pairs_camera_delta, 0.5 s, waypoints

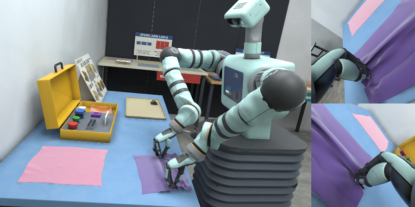R 19 204 1023, -11 95 28, -97 -5 -22, 0, tips 13 31 105, 18 40 105, 4 41 106. L 58 260 846, -10 96 28, 97 4 22, 0, tips 12 -33 105, 17 -44 106, 4 -42 106. Base. Camera 488, 11 -96 -28

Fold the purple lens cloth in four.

R: position x=-1 y=-13 z=-5 rotation rx=-0.3 ry=-0.4 rz=-0.4 thumb thumb_x=+1 thumb_y=+18 thumb_z=-7 index index_x=-2 index_y=-9 index_z=-4 middle middle_x=+0 middle_y=-6 middle_z=-3 | L: position x=-2 y=-14 z=-6 rotation rx=+0.0 ry=+0.0 rz=-0.1 thumb thumb_x=+2 thumb_y=-18 thumb_z=-7 index index_x=-1 index_y=+11 index_z=-4 middle middle_x=+0 middle_y=+5 middle_z=-3 | base forward=+0 left=+0 turn_left=+0.0
